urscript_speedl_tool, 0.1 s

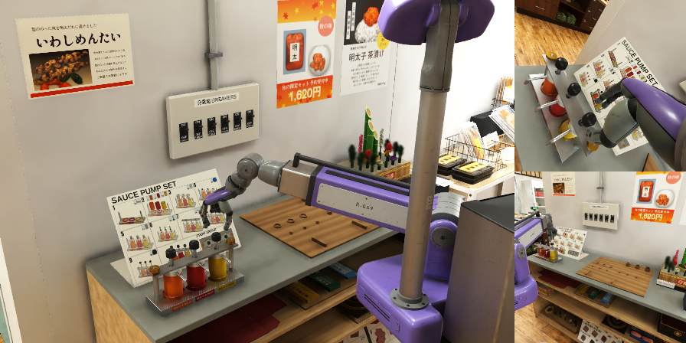R -130 716 1405, 0 100 -1, -94 0 34, 49, tips 15 16 122, 24 79 123, 6 80 123, -8 31 77, -18 32 68. Base. Camera 925, 0 36 93, 100 0 0

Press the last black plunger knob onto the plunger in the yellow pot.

speedl(in_tool([-0.002, -0.109, -0.124, 0.00, 0.00, 0.00]), a=5)
rq_move(71)
set_thumb([-0.001, -0.033, 0.000])
set_index([0.000, 0.030, 0.000])
set_middle([0.000, 0.041, 0.000])
set_ring([0.000, 0.000, 0.000])
set_little([0.000, 0.000, 0.000])
set_base([0.000, 0.000, 0.00])
